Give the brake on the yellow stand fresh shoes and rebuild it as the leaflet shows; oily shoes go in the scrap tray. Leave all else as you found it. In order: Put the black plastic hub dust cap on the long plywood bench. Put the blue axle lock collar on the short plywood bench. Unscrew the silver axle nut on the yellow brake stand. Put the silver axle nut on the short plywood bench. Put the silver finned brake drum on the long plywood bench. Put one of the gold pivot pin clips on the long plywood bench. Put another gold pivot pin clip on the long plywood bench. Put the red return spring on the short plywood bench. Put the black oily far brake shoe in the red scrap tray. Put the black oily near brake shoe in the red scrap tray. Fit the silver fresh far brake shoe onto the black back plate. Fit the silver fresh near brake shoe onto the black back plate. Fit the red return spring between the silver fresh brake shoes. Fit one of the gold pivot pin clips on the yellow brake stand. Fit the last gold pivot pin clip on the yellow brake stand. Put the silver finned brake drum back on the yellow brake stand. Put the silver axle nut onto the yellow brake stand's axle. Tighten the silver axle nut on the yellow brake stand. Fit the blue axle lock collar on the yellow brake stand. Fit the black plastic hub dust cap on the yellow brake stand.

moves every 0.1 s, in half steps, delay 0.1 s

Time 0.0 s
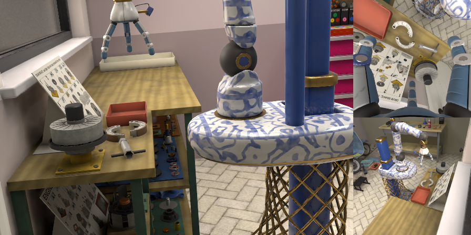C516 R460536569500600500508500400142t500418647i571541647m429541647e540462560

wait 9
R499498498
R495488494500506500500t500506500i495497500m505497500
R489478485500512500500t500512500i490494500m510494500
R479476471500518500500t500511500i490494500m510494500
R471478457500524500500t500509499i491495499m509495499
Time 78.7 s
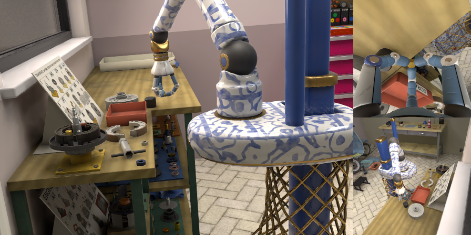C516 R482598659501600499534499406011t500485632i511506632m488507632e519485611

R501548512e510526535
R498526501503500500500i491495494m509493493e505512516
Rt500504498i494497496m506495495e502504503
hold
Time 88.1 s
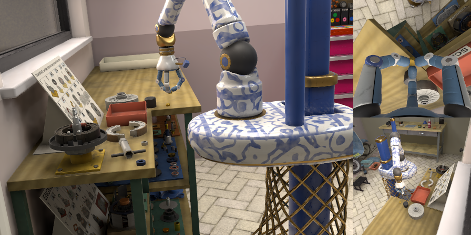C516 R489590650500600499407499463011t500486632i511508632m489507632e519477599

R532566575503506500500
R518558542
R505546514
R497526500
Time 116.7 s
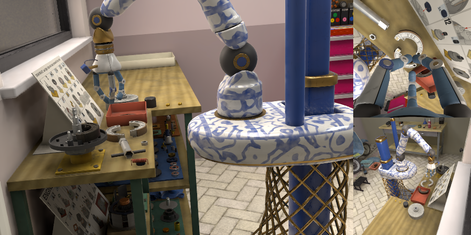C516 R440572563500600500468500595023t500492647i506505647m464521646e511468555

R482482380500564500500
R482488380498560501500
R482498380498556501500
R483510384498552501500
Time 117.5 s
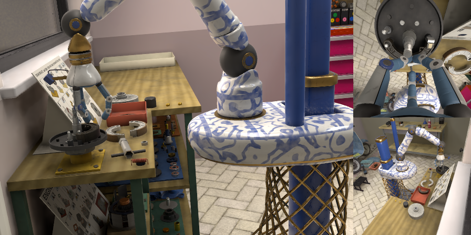C516 R434577519500600501540499592023t500492647i506505647m464521646e502476537

R500526500
hold
hold
hold
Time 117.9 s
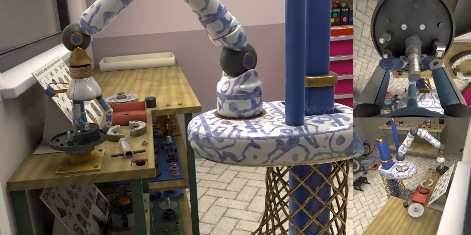C516 R434582518500600500540500592023t500492647i506505647m464521646e501476536

R504498502t500504500i497497500m504497500
R508500501
R508500501m504497500
Rm504498500
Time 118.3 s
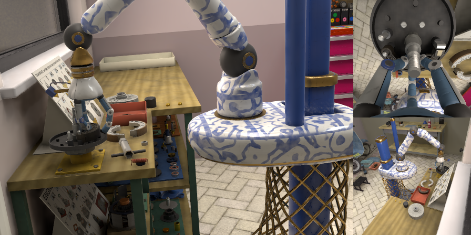C516 R435582519500600500540500592018t500493648i506505648m468518647e501476537

Rm504498500
Ri498497498m504498500
Rm504498500
Rm504498500
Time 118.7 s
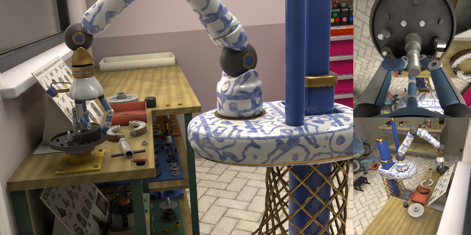C516 R435582519500600500540500592015t500493648i506505648m472516647e502476537

Rm504498500
Rt500508496i491493494m507496498
Rt500518489i479486484m519489491
Rt500526482i469481472m530483483
Rt500527481i468480469m531482481
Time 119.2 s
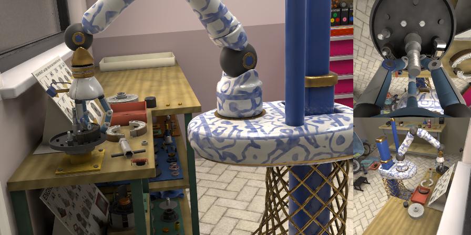C516 R435582519500600500540500592011t500495647i505505647m475515646e502476537

Ri468480470
Rt500525482
Ri470481471
hold
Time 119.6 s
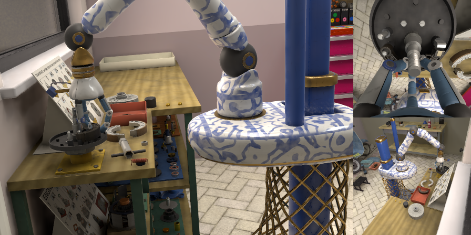C516 R435582519500600500540500592008t500498645i503504647m475515645e502476537

hold
R500496500
R500494500
R500490500m530482482
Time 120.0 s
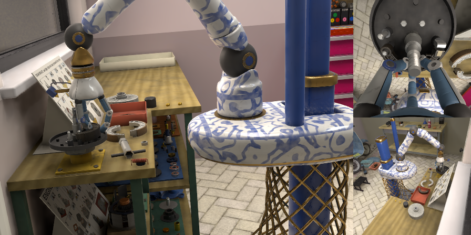C516 R435582519500600500540500592008t500498645i503504647m475515645e502476537

R500486500
R500484500
R498482501
R498478501
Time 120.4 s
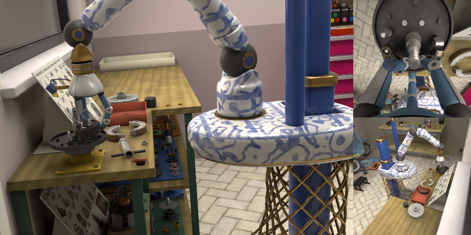C516 R435579519500600500540500592008t500498645i503504647m475515645e503475537

R501476502
R500476500
R500476500
R500484500t500522484
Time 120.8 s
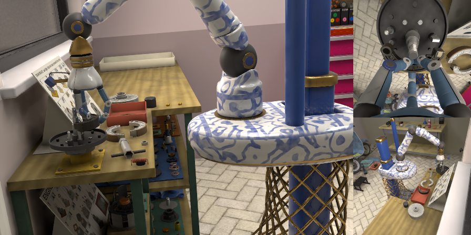C516 R435574519500600500540500592008t500499645i503504647m475514645e505474538

hold
hold
hold
R502468503500504500500
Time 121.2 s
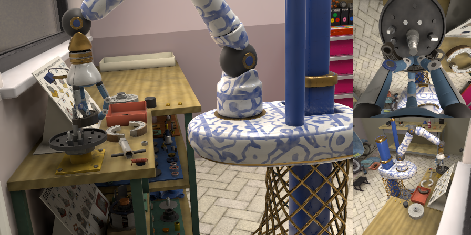C516 R435573519500600500540500592008t500499645i503505647m474513645e505473538

R501436512500506500500
R505420541500510500500
R508422576500514500500
R512444605499518498500
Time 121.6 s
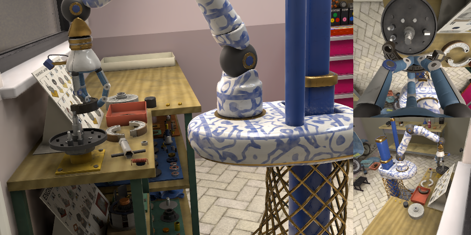C516 R436560525499600500545500589008t500499645i502505647m474512645e512469544

R513470627500520497500
R512494632502522499500
R513510631502524499500
R515518630502524499500
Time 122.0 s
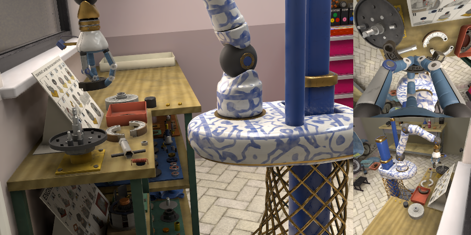C516 R438554551500600500558501581009t500499645i502506647m473512646e516467552

R513526631500524500500
R514532628500524500500
R513536627503524500500
R513542627503524500500
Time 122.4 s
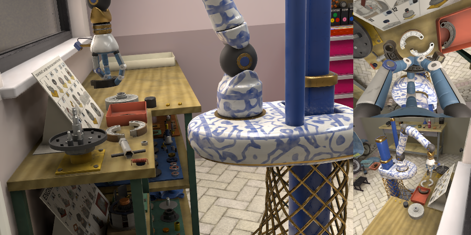C516 R441561579500600499572501569009t500499644i502506647m473512646e512468557

R513546624503524500500
R512548622502522499500
R511552618502520499500
R511558611501518502500
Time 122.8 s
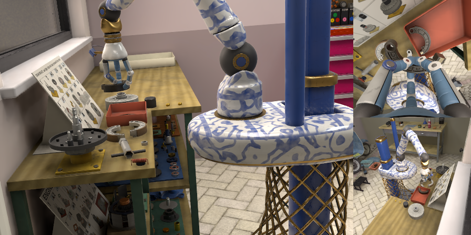C516 R444571606501600499583500556010t500499644i502507647m472512646e501473565

R510558599501516502500
R508556573503512500500
R503548542503506500500
R502528516
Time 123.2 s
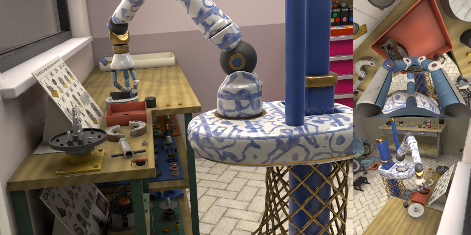C516 R446583625501600500589500547010t500499644i502507647m472512646e493480574

hold
hold
hold
hold
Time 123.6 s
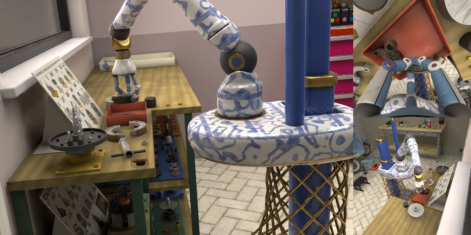C516 R446586626500600500589500546010t500499644i502507647m472511646e492481574

hold
R495526514500508500500
R492552526500516500500
R494562522500512500500
R499554506
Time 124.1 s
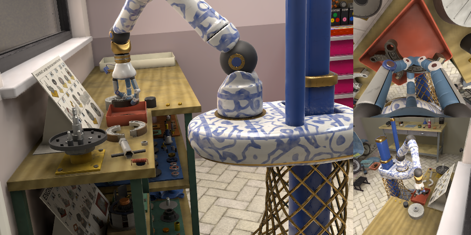C516 R445593630501600500592500540010t500499644i502507647m472511646e487486578

R502534499
hold
hold
hold
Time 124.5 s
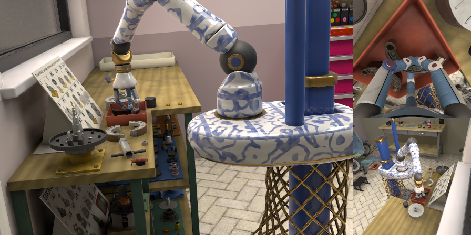C516 R445599630500600500592500539010t500499644i502507647m472511646e486488579

hold
R500502500
R500506500
R500510500
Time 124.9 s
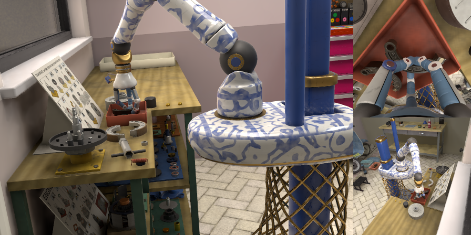C516 R445600630500600500592500540010t500499644i502507647m472511646e485488579

R500510500
R500508500
R500498500
hold
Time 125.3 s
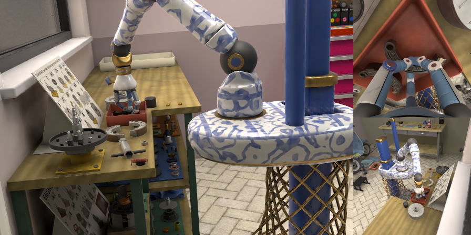C516 R445601630500600500592500540009t500500644i501507646m472511646e485489579

hold
hold
hold
hold
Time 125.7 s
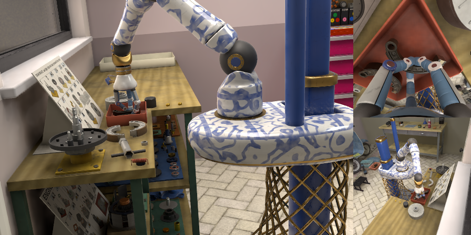C516 R445601630500600500592500540009t500501643i501507646m472510646e485489579

R500500500t500498500i491488491m510497496
Rt500491503i506497500m490507500
Rt500492503m491507500
Rm490508500
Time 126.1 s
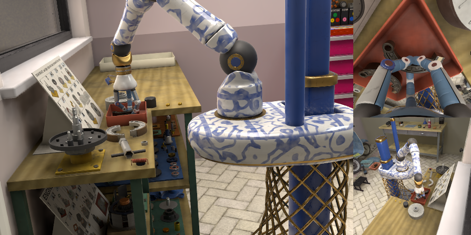C516 R445601630500600500592500540018t500493646i505505646m466514646e485489579

Rm493506500
Ri501499500m499504500
Rm502502501
Rm503501501
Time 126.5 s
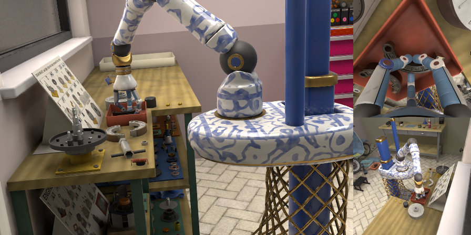C516 R445601630500600500592500540024t500492646i507505647m462520646e485489579

hold
Rm502500500
Rm501500500
hold
R500494500
R500470500
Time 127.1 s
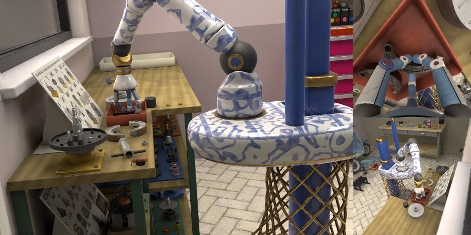C516 R445600630500600500592500540023t500492647i507505647m464520646e485489579

R503444493500498500500
R514434458500484500500
R524442421500468500500
R533460395500454500500
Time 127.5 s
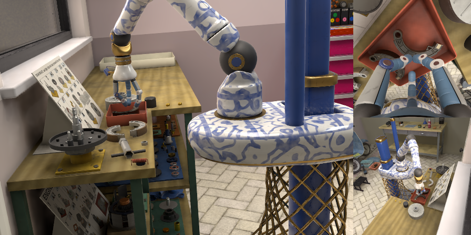C516 R448588621499600501586500550023t500492647i507505647m464520646e494479572

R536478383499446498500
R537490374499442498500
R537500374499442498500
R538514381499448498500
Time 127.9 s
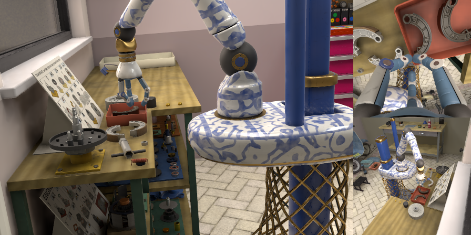C516 R455585595499600501559500581023t500492647i507505647m464520646e508470562

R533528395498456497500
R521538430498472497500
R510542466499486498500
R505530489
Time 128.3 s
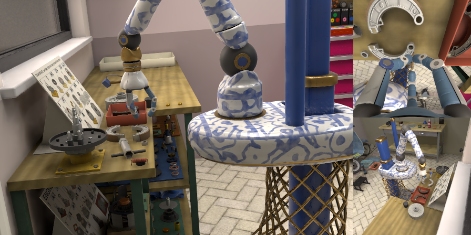C516 R460593579500600501539499592023t500492647i507505647m464520646e510469558

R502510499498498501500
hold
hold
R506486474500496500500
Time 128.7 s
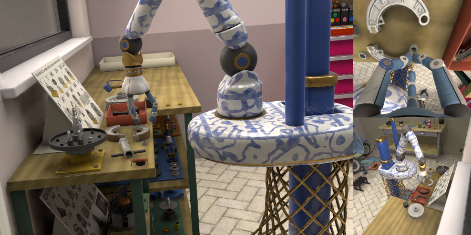C516 R461594579500600500538500592023t500492647i507505647m464520646e509469558

R511476450500492500500
R512492449500494500500
R507516463499496498500
R505518479
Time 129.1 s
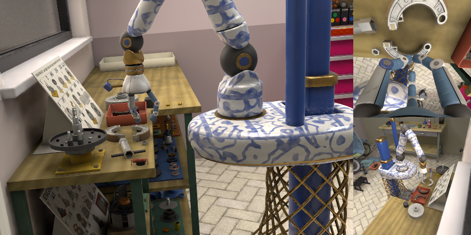C516 R463593570500600500534500594023t500492647i507505647m464520646e513468556

R503506493500498500500
hold
hold
R500510500
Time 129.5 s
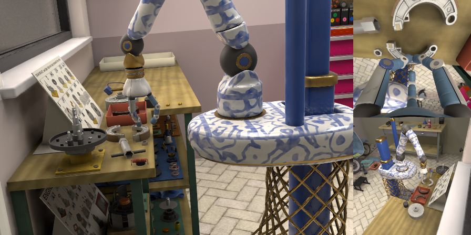C516 R463594569500600500533500594023t500492647i507505647m464520646e512468555

R500520500500502500500
R500526500
R500526500
R500520500
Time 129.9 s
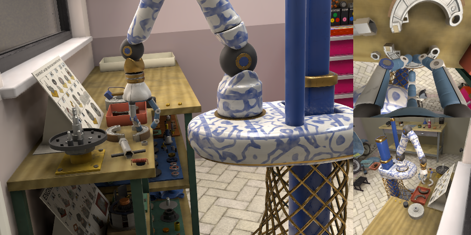C516 R463599569500600500534500594023t500492647i507505647m464520646e508470555

R500514500
R500508500
hold
R500500500
